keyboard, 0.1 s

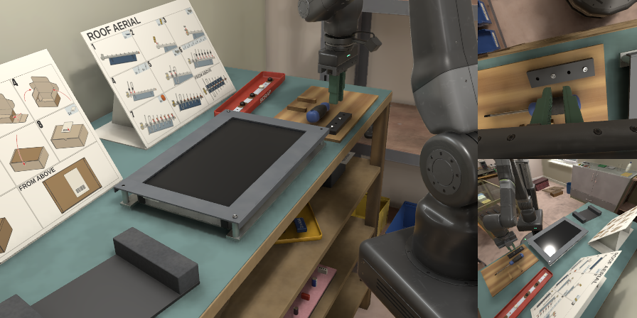R 215 475 1200, -1 100 0, -59 0 -81, 15. Base. Camera 549, -2 47 88, 100 4 0

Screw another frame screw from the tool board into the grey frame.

> d2 f5 s1 q2
